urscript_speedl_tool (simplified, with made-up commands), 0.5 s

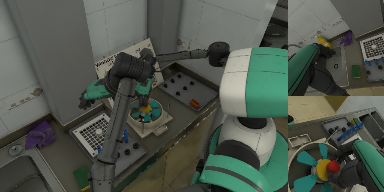R 13 828 830, 0 100 -1, -37 -1 -93, 25, tips 15 27 124, 24 66 125, 6 67 125, -10 43 56, -22 42 51. L -108 472 447, 0 100 0, 87 0 -49, 96, tips 15 12 123, 21 -106 124, 4 -106 125, -13 -107 122, -28 -104 102. Base. Camera 1719, 0 69 73, 100 -1 0

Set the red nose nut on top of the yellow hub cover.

right: speedl(in_tool([0.004, 0.000, 0.007, 0.00, 0.00, 0.00]), a=5)
right: rq_move(229)
right: set_thumb([0.000, 0.000, 0.000])
right: set_index([0.000, 0.000, 0.000])
right: set_middle([0.000, 0.000, 0.000])
right: set_ring([0.000, 0.000, 0.000])
right: set_little([0.000, 0.000, 0.000])
left: speedl(in_tool([0.000, 0.000, 0.000, 0.00, 0.00, 0.00]), a=5)
left: rq_move(0)
left: set_thumb([0.000, 0.000, 0.000])
left: set_index([0.000, 0.000, 0.000])
left: set_middle([0.000, 0.000, 0.000])
left: set_ring([0.000, 0.000, 0.000])
left: set_little([0.000, 0.000, 0.000])
set_base([0.000, 0.000, 0.000])
